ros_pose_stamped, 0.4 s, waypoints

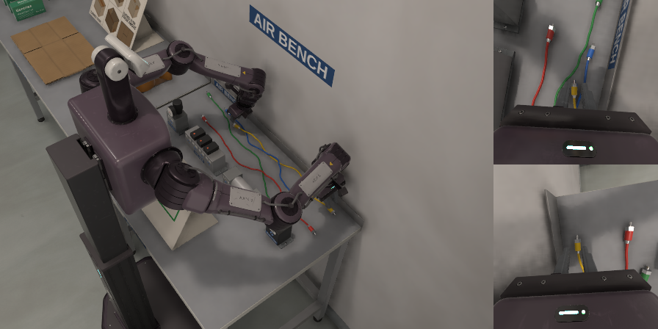R 605 -320 55, 15 -19 -97, -99 0 -15, 23. L 579 216 57, -4 38 -92, 99 13 1, 21. Base. Camera -245 -933 1513, 38 50 -78, 80 -60 1
right_pose: {position: {x: 0.6049, y: -0.3201, z: 0.0551}, orientation: {x: 0.695, y: -0.709, z: 0.120, w: 0.013}}
right_gripper: {position: 0.0225}
left_pose: {position: {x: 0.5787, y: 0.2163, z: 0.0571}, orientation: {x: -0.647, y: -0.737, z: -0.134, w: 0.144}}
left_gripper: {position: 0.0208}
base: {forward: 0.0000, left: 0.0000, turn_left: 0.000}

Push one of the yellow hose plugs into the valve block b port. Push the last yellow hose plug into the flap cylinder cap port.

right_pose: {position: {x: 0.6059, y: -0.3171, z: 0.0478}, orientation: {x: 0.687, y: -0.718, z: 0.113, w: 0.013}}
left_pose: {position: {x: 0.5800, y: 0.2145, z: 0.0503}, orientation: {x: -0.617, y: -0.763, z: -0.124, w: 0.149}}
base: {forward: 0.0001, left: -0.0001, turn_left: 0.000}
